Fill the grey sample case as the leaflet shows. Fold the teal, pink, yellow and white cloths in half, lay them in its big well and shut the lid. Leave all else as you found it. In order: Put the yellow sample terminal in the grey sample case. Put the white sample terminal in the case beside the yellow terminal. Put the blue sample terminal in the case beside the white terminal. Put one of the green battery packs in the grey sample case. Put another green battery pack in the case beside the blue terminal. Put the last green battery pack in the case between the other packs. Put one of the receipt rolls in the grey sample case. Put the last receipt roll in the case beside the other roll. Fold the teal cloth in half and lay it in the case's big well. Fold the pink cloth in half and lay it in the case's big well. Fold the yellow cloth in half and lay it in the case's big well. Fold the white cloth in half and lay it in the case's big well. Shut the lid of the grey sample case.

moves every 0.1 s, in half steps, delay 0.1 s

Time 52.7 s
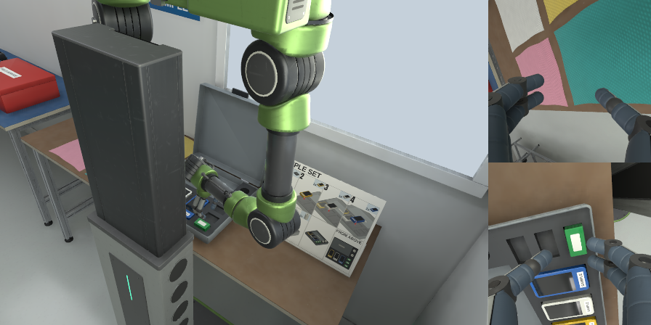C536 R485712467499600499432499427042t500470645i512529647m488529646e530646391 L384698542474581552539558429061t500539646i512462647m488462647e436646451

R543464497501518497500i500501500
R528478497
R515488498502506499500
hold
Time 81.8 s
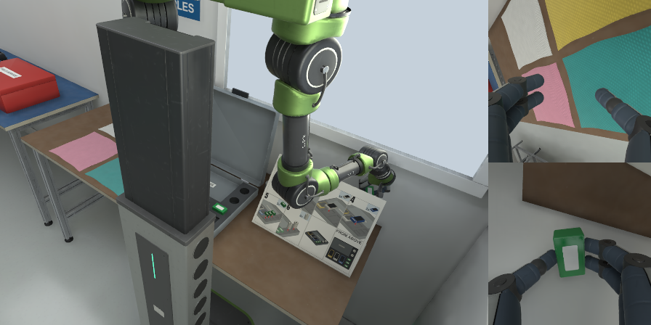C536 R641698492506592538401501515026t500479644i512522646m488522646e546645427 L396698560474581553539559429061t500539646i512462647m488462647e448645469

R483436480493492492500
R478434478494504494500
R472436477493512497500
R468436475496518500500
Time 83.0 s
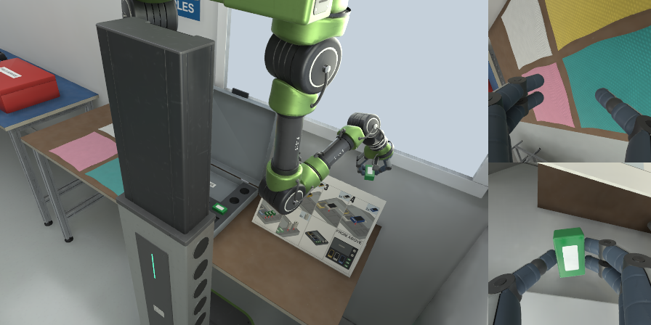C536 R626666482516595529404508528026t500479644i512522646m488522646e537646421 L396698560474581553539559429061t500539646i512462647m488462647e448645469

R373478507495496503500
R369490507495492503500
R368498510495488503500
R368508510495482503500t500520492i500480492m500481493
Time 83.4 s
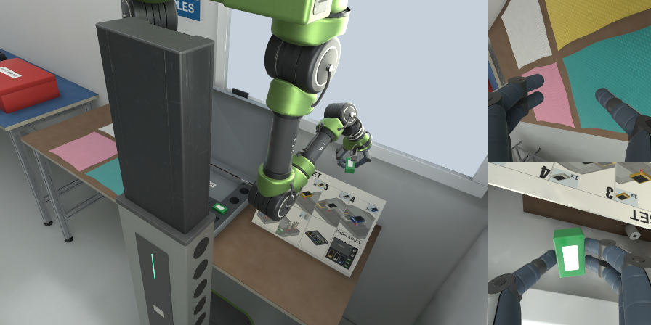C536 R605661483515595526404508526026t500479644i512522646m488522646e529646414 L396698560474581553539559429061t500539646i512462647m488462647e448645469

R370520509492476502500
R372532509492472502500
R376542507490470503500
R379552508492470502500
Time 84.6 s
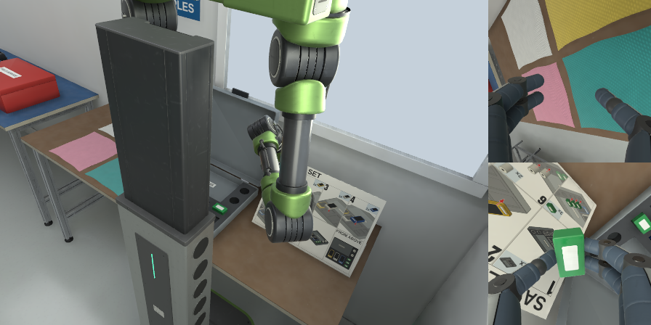C536 R542684486503599516403507476026t500479644i512522646m488522646e538642389 L396698560474581553539559429061t500539646i512462647m488462647e448646469

R383562484491458508500
R384564482491456508500
R385566480490456506500
R387570479490456506500
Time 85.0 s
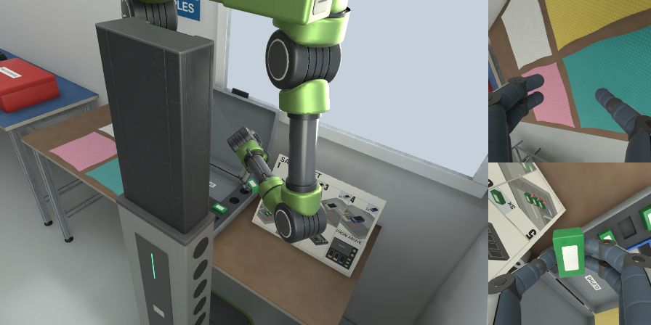C536 R522694484497599510412502453026t500479644i512522646m488522646e546642393 L396698560474581553539559429061t500539646i512462647m488462647e448646469

R390572480490456506500
R394578483491456508500
R401582483491456508500
R414584484492462507500
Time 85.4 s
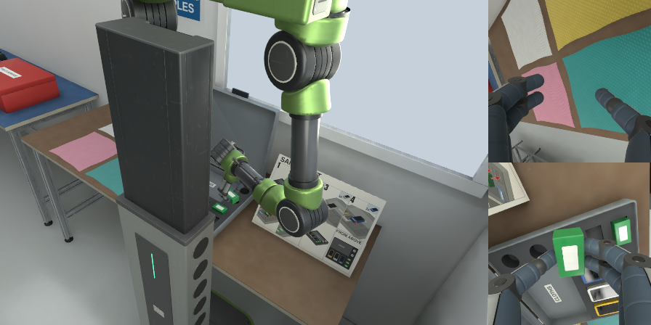C536 R503707481493600503427497432026t500479644i512522646m488522646e548643400 L396698560474581553539559429061t500539646i512462647m488462647e448645469

R429580487494470506500
R448568492498480504500
R464552494499486503500
R481530495
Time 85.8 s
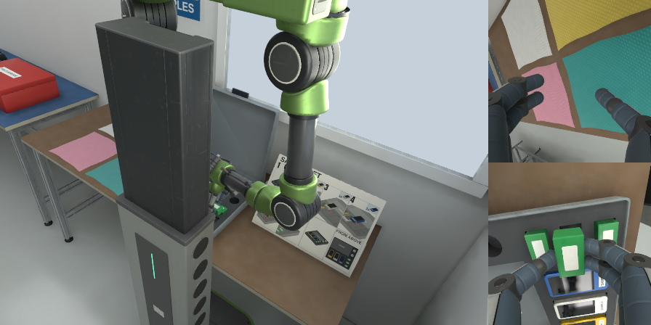C536 R489720479490600498442493419026t500479644i512522646m488522646e545645407 L396698560474581553539559429061t500539646i512462647m488462647e448646469

R492514498
hold
hold
hold
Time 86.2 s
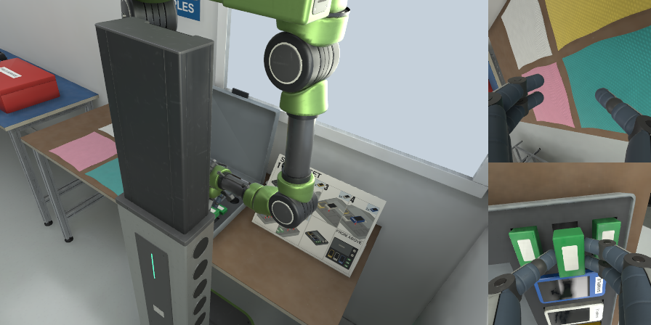C536 R487724478490599498444492417026t500479644i512522646m488522646e544645408 L396698560474581553539559429061t500539646i512462647m488462647e448645469

R500504500
R501510502
R501516502
R500520500
R501520497
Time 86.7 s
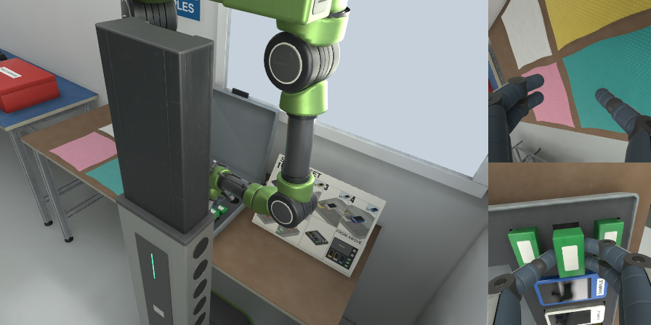C536 R487726479490599497444492417026t500479644i512522646m488522646e543645409 L396698560474581553539559429061t500539646i512462647m488462647e448646469

R501518497
R501516497
R500514500
hold
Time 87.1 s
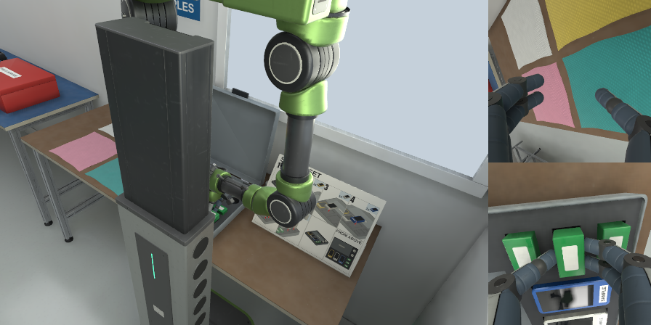C536 R487729479490599497444492417026t500479644i512522646m488522646e543645409 L396698560474581553539559429061t500539646i512462647m488462647e448645469

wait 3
R501500497t500510497i500490497m500490497
Rt500499500i500499500m500499500
Rt500499500i500501500m500502500
Rt500498500i500503500m500503500
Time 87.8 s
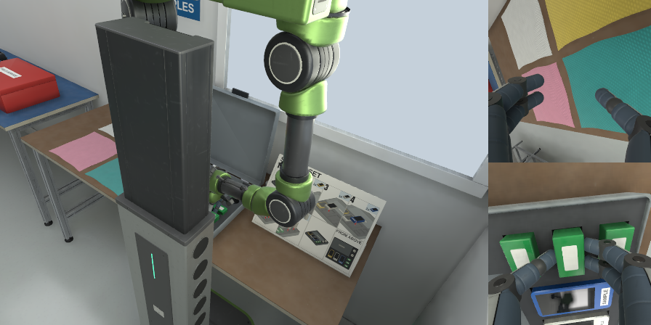C536 R487730479490599498444492417028t500478644i512522646m488522646e542645410 L396698560474581553539559429061t500539646i512462647m488462647e448645469

hold
hold
hold
Rt500498500
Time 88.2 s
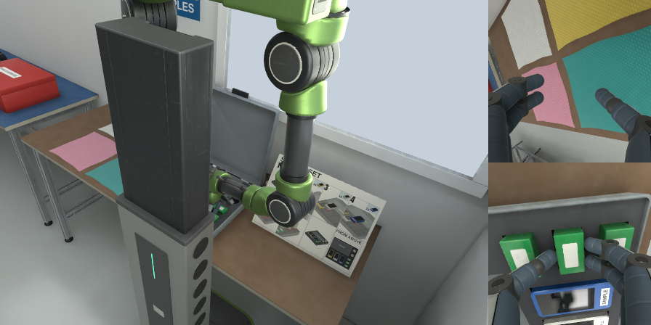C536 R487730479490599498444492417032t500476644i512525646m488525646e542645410 L396698560474581553539559429061t500539646i512462647m488462647e448645469

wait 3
R500478500
R500456500500502500500t500498500
R502438499502512499500i500501500
R503436498502524499500t500498501i500502500m500501500
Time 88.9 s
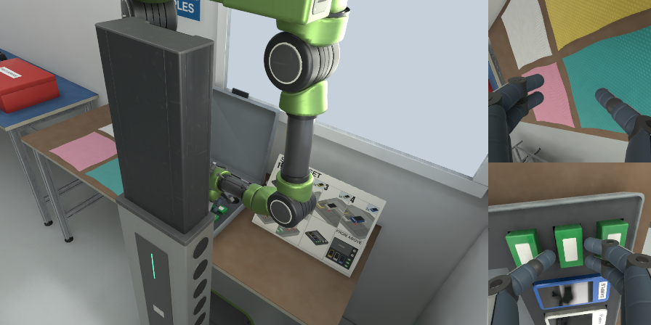C536 R487726479490599498444492418034t500474644i512525646m488525646e543645409 L396698560474581553539559429061t500539646i512462647m488462647e448646469

R508444498502536499500m500502500
R512454500502542499500t500498501
R517462501502546499500i500501500
R523468503502546499500i500501500m500501500
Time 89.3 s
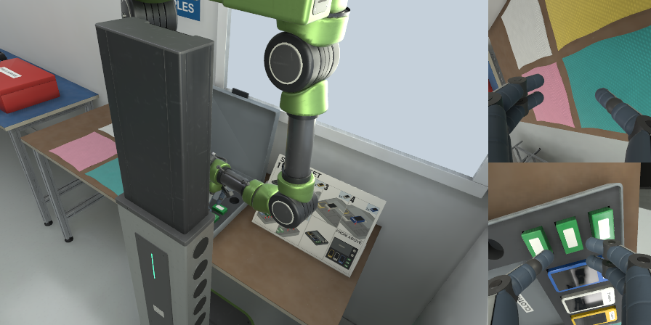C536 R489717479490599501428494431038t500472645i512527647m488527646e544645408 L396698560474581553539559429061t500539646i512462647m488462647e448646469

R525474503502546499500t500499500
R530478503502546499500t500499500i500501500m500501500
R530478503502546499500t500499500
R530478503502546499500t500499500i500501500m500501500
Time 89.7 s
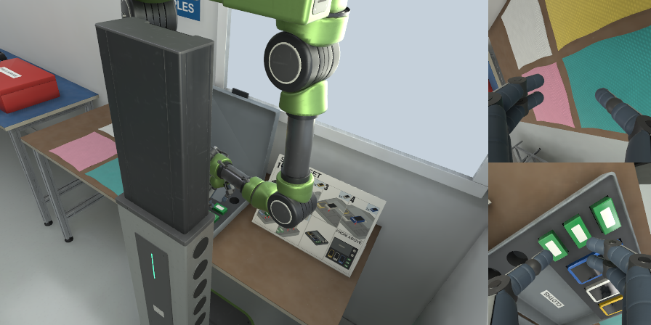C536 R493712480491599505412494454040t500471645i512528647m488528646e543645408 L396698560474581553539559429061t500539646i512462647m488462647e448646469

R530480503501544497500
R531480505503544498500t500499500i500501500m500501500
R529478506504544500500
R528476504505544504500
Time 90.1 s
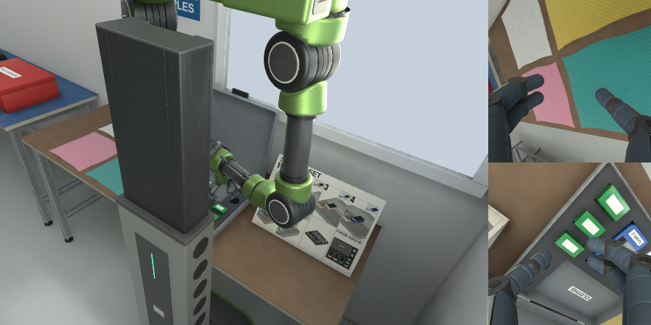C536 R498708481493599509402495479042t500470645i512529647m488529646e542645408 L396698560474581553539559429061t500539646i512462647m488462647e448646469

R528474504508544509500
R528474504513542513500m500501500
R527474502515540517500
R527474502515538517500
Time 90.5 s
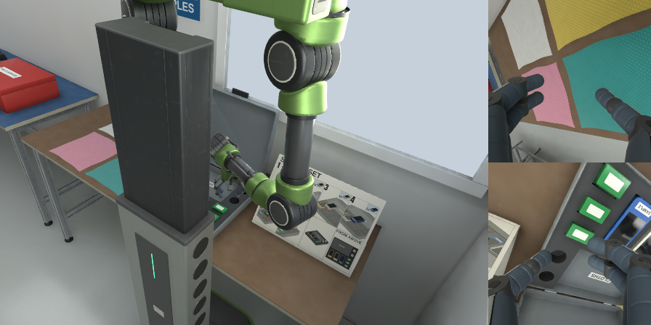C536 R503704482491598516401490504042t500470645i512529647m488529646e543645406 L396698560474581553539559429061t500539646i512462647m488462647e448645469

R527476502515540517500
R526476505515540517500t500499500i500501500
R526476505514540515500
R526476505514540515500
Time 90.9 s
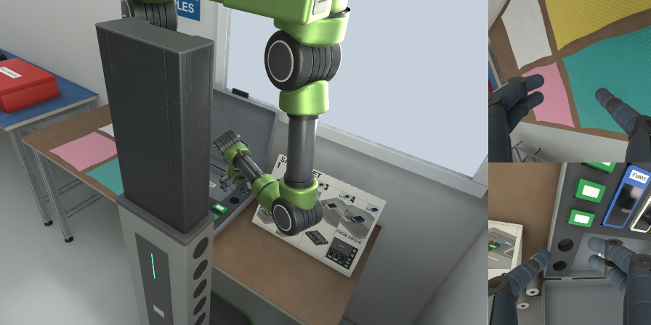C536 R508700483486595527406478526043t500470645i512529647m488529646e545644400 L396698560474581553539559429061t500539646i512462647m488462647e448645469

R526478505514542515500
R526478505512542516500m500501500
R526476505512542516500
R528476504511542514500
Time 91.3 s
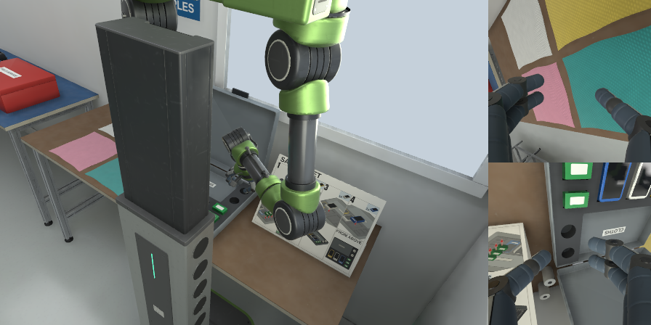C536 R512696485485591538418467546044t500469645i512530647m488530646e545643395 L396698560474581553539559429061t500539646i512462647m488462647e448646469

R527476507511542514500
R527478507511542514500t500499500i500501500
R527478507509542515500
R528476508509542515500
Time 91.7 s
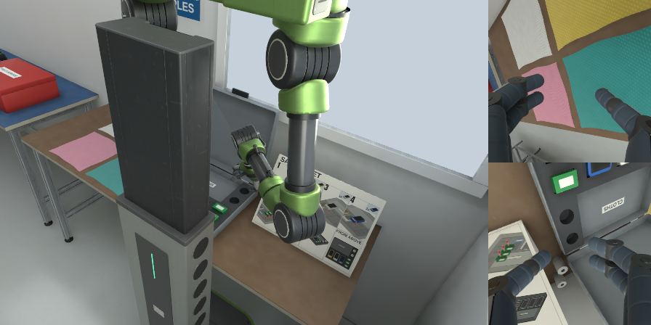C536 R517692486488587548435457563045t500469645i512530647m488530646e544642391 L396698560474581553539559429061t500539646i512462647m488462647e448645469

R527474510509542515500
R528476508511542514500
R528476508511542514500
R530476510509542515500m500501500
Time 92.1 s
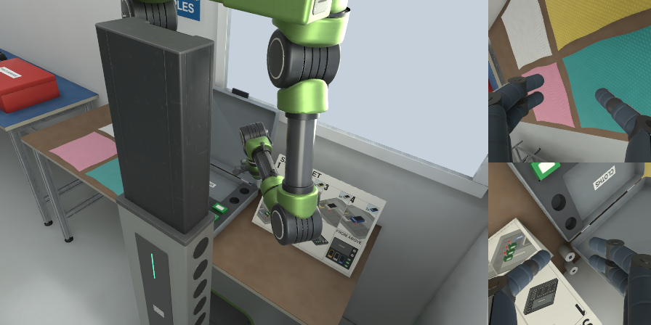C536 R522687488493583555457448574045t500468645i512530647m488530646e542641389 L396698560474581553539559429061t500539646i512462647m488462647e448645469

R530472510508540516500
R531472512507540519500
R532468511508538521500
R532468511509538523500
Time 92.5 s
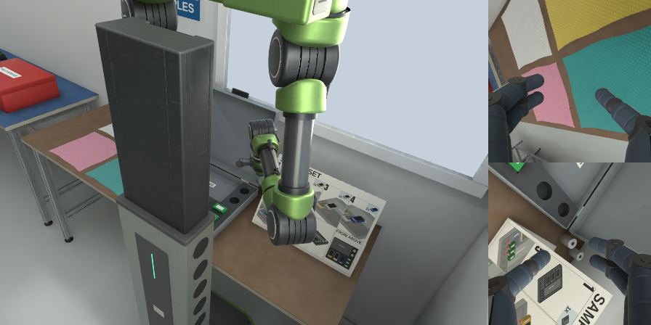C536 R527683490499580560481441579046t500468645i512530647m488531646e539641387 L396698560474581553539559429061t500539646i512462647m488462647e448645469

R532466511510538524500
R532464511512538523500t500499500i500501500
R535462512512538523500
R535462512512538523500
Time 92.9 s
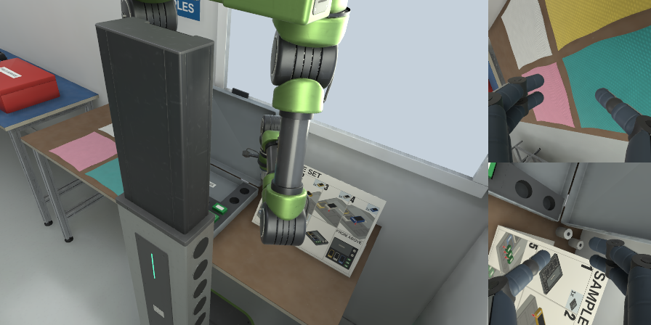C536 R533677493502576564508436576046t500468645i512531647m488531646e533641386 L396698560474581553539559429061t500539646i512462647m488462647e448646469

R536464513510538524500
R535464516510538524500
R536466518509538523500
R536468518509538523500m500501500
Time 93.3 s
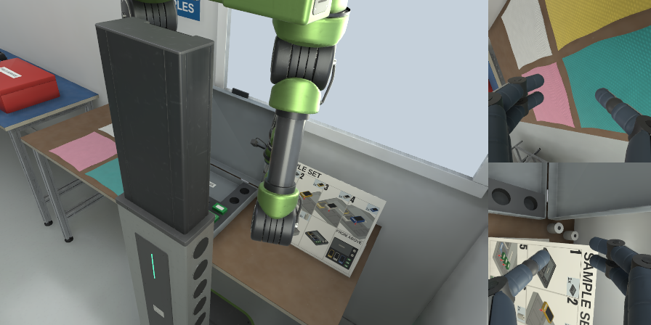C536 R539670495506573568534434567047t500468645i512531647m488531646e528641387 L396698560474581553539559429061t500539646i512462647m488462647e448645469

R537470519509538523500
R538472521508538525500
R541478525508538525500
R542484526508538525500
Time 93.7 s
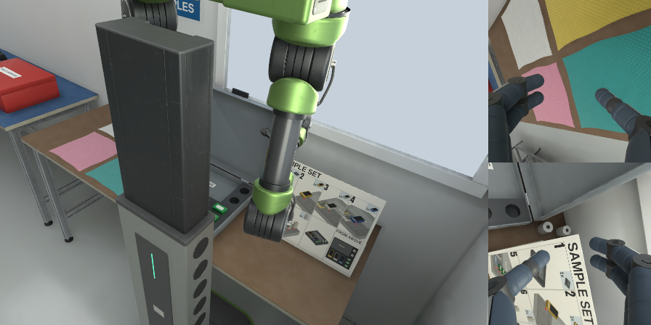C536 R546665499512571569558438554047t500468645i512531647m488532646e525642391 L396698560474581553539559429061t500539646i512462647m488462647e448645469

R544488530507538524500
R544492534507538524500
R548496541503538524500
R552498548499538526500
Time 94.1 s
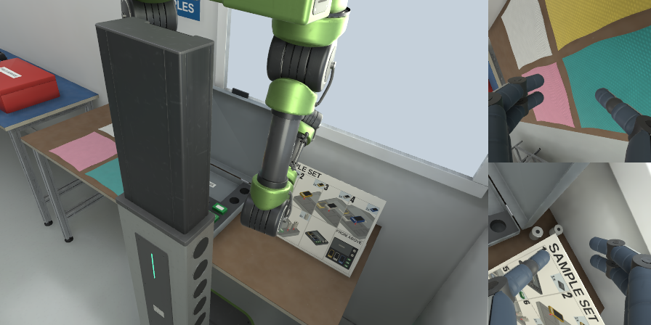C536 R554663505517570569576446536047t500468645i512531647m488532646e524644398 L396698560474581553539559429061t500539646i512462647m488462647e448645469

R557498556498536527500
R557498559497534525500
R540498543497524518500
hold
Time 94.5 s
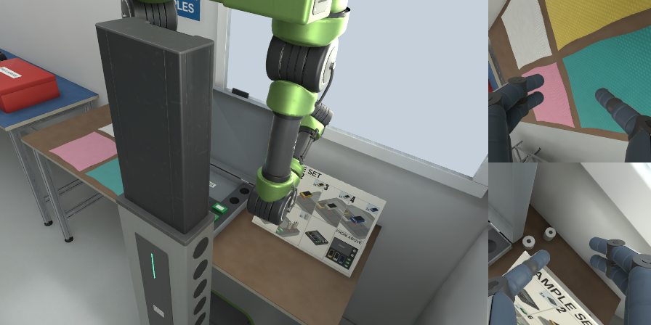C536 R563663514520574564590460519047t500468645i512531647m488532646e528646410 L396698560474581553539559429061t500539646i512462647m488462647e448646469

hold
hold
hold
hold
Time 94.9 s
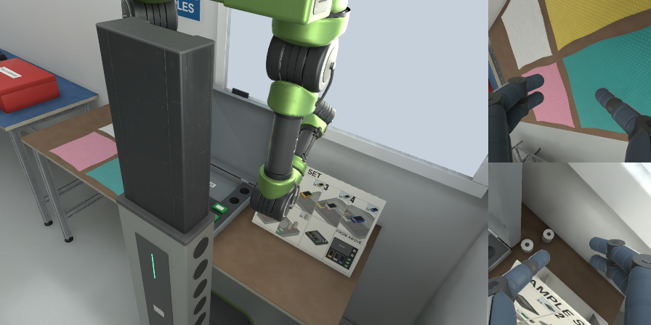C536 R565663516520575563591462516047t500468645i512531647m488532646e530646414 L396698560474581553539559429061t500539646i512462647m488462647e448645469

hold
R518514522495504503500
R532528541490506506500
R538538547488508507500
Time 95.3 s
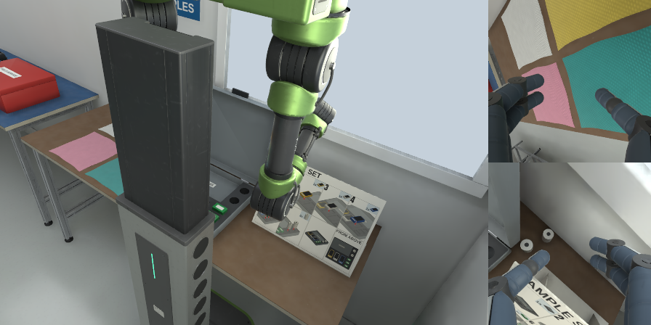C536 R566665518520576561592463516047t500468645i512531647m488532646e531646415 L396698560474581553539559429061t500539646i512462647m488462647e448645469

R531544540488506507500
R519554528488506507500
R511564522491504508500
R506568517491504508500
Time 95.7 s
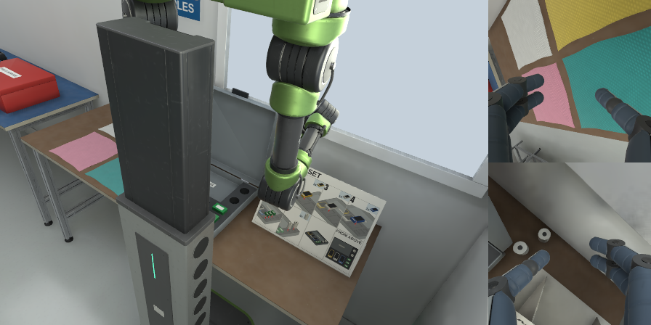C536 R571673525519582555594469515047t500468645i512531647m488532646e536646424 L396698560474581553539559429061t500539646i512462647m488462647e448646469

R507566519492502510500
R507562519491500508500
R506562517490500506500
R499562514490498506500
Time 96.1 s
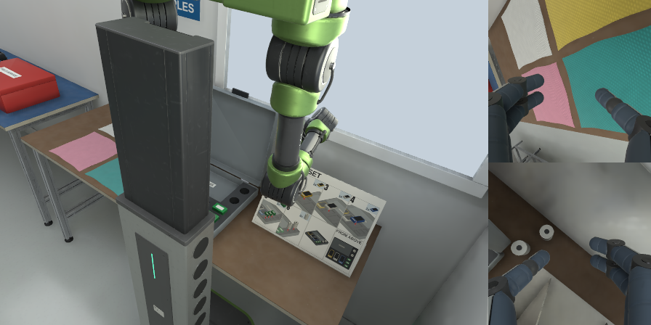C536 R572685528515585550595474515047t500468645i512531647m488532646e539646428 L396698560474581553539559429061t500539646i512462647m488462647e448645469

R496562512489500504500
R494560513489500504500
R494560513489502504500
R493560516490506506500
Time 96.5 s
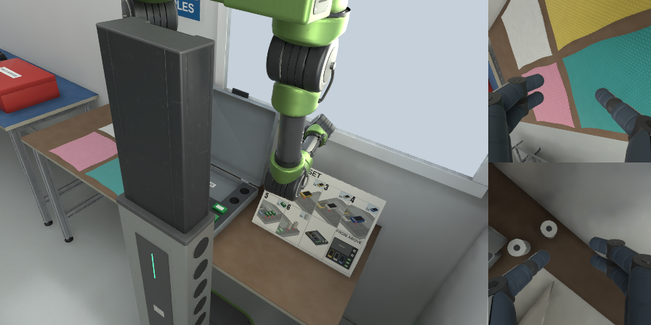C536 R572696531512589544596478517047t500468645i512531647m488532646e541645433 L396698560474581553539559429061t500539646i512462647m488462647e448645469

R493562516490508506500
R489562516491512505500
R485562514493512504500
R479560512496514505500
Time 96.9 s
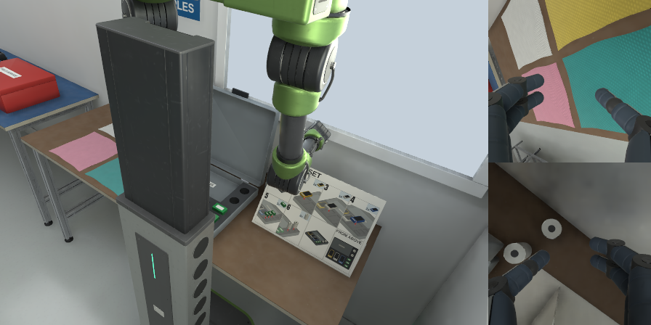C536 R571707534511592538598483513047t500468645i512531647m488532646e543644438 L396698560474581553539559429061t500539646i512462647m488462647e448645469

R481556511496514505500
R486540508
hold
hold
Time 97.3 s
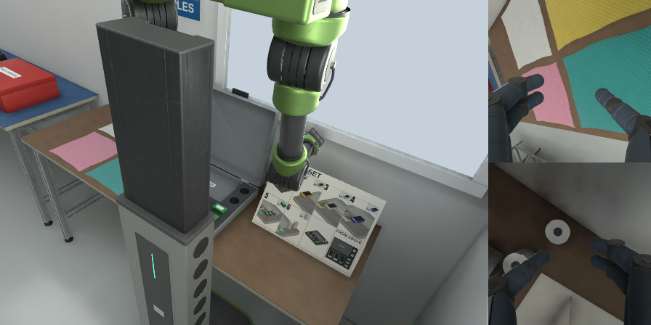C536 R568716536512593534599485507047t500468645i512531647m488532646e543643441 L396698560474581553539559429061t500539646i512462647m488462647e448645469

hold
hold
R497508502501502502500
R492520507499504503500
R491528512500506504500
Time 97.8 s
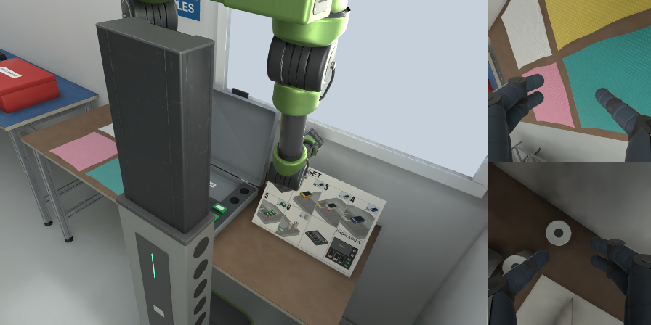C536 R567717537511593535599486506047t500468645i512531647m488532646e544643442 L396698560474581553539559429061t500539646i512462647m488462647e448645469

R490530515500506504500
R489530521500506504500
R489530525503504505500
R491528524503504505500
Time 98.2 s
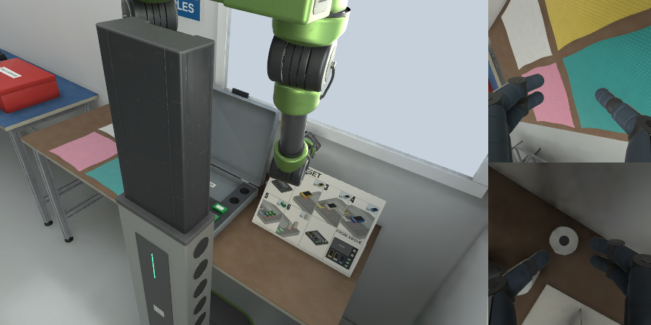C536 R566723540510593534599488502047t500468645i512531647m488532646e545642445 L396698560474581553539559429061t500539646i512462647m488462647e448645469

R493524516504502507500
R496522509504502507500
R499520503504502507500
R500520500504500507500
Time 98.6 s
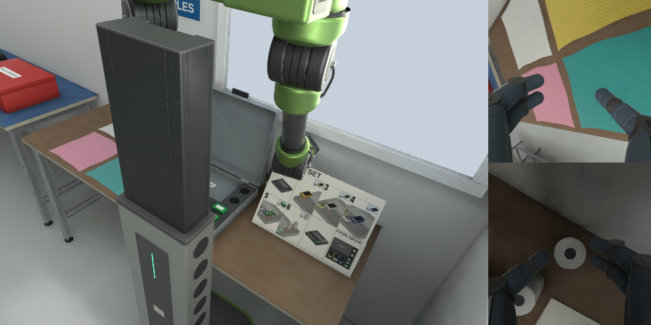C536 R565727543507593536600492501047t500468645i512531647m488532646e547640450 L396698560474581553539559429061t500539646i512462647m488462647e448645469

R501520497502500508500
R500514496
R501510495502500503500
R501506495501500502500
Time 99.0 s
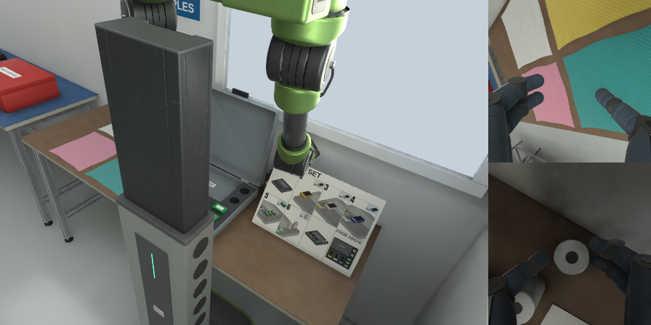C536 R564730544504593537600496500047t500468645i512531647m488532646e548638453 L396698560474581553539559429061t500539646i512462647m488462647e448645469

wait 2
R501500495
R501498495497500499500t500504500i500497500m500497500
Rt500503500
R500500496t500505500i500495500m500495500
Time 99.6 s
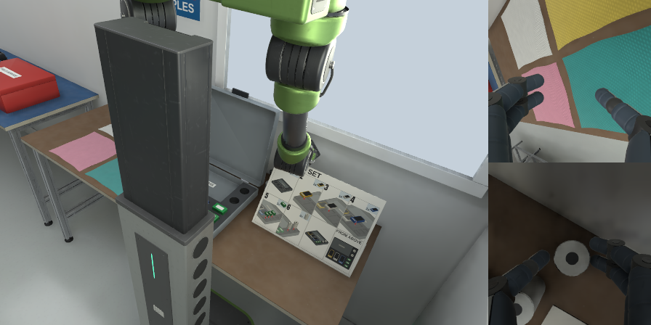C536 R564730544504593538600496500046t500468645i512531647m488531646e549638453 L396698560474581553539559429061t500539646i512462647m488462647e448645469

Rt500505500i500495500m500495500
Ri500495500m500495500
Rt500504500i500496500m500495500
Rt500506498i500496499m500496499
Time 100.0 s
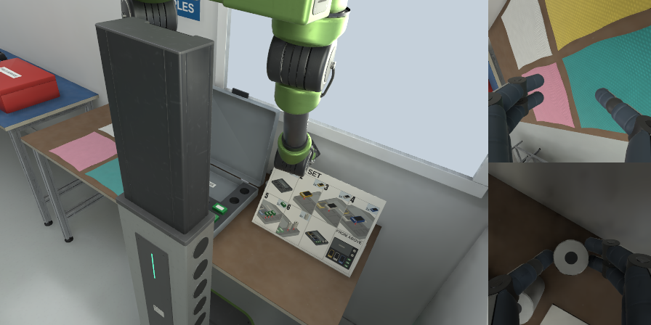C536 R564730544504593537600496500036t500474645i512526647m488527647e549638453 L396698560474581553539559429061t500539646i512462647m488462647e448646469

Rt500513495i500491497m500490497
Rt500517494i500488496m500487496
Rt500514495
Rt500514496i500488497
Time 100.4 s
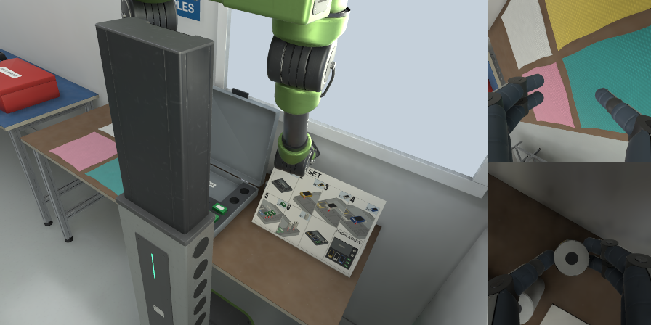C536 R564730544504593537600496501032t500476644i512524646m488526646e549638453 L396698560474581553539559429061t500539646i512462647m488462647e448645469

hold
hold
R500492496499500498500
R501486495498500497500
R499480494497500495500
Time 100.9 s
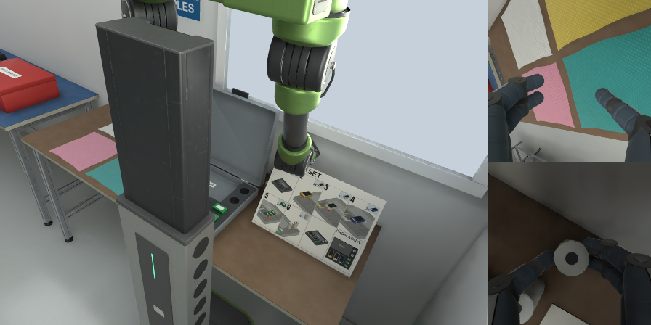C536 R565730544504593537600495500032t500476644i512524646m488526646e548638453 L396698560474581553539559429061t500539646i512462647m488462647e448646469

R499478494498500492500t500513496i500489497m500488497
R499476491498500492500
R502476485498498492500
R505474478499496494500
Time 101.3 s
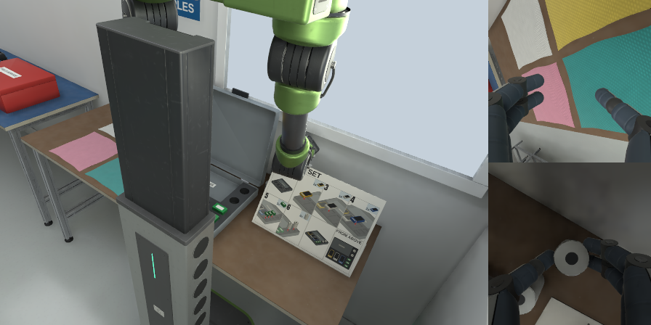C536 R565726543508593535600491501032t500476644i512524646m488526646e546640450 L396698560474581553539559429061t500539646i512462647m488462647e448646469

R511468472499496494500
R514458468499494494500
R516446469499492491500
R517440471500488493500
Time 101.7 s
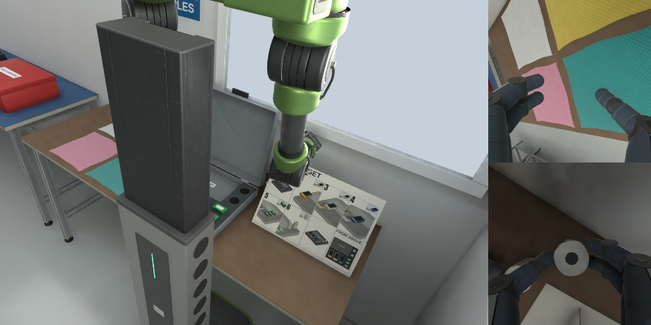C536 R566720538511593535599487504032t500476644i512524646m488526646e544642444 L396698560474581553539559429061t500539646i512462647m488462647e448645469

R521436476501486495500
R521436480504486495500
R518436484506486494500
R515438482508488493500
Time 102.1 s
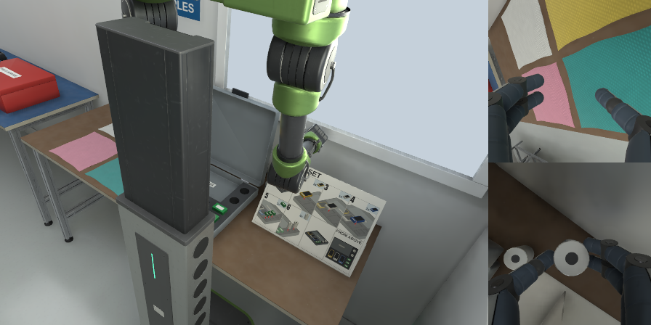C536 R570709535511592537598484511032t500476644i512524646m488526646e543643440 L396698560474581553539559429061t500539646i512462647m488462647e448645469

R511436479509490495500
R507436477510492494500
R505436478511494496500
R505436481511496496500
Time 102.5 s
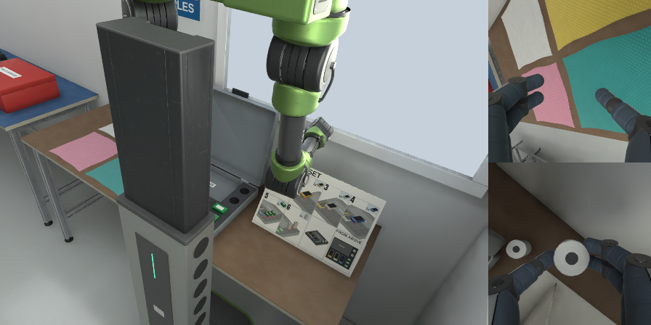C536 R572698532512590543596479516032t500476644i512524646m488526646e542644435 L396698560474581553539559429061t500539646i512462647m488462647e448645469

R504436484511498496500
R502436485510500494500
R499438482510502494500
R497436479510502494500
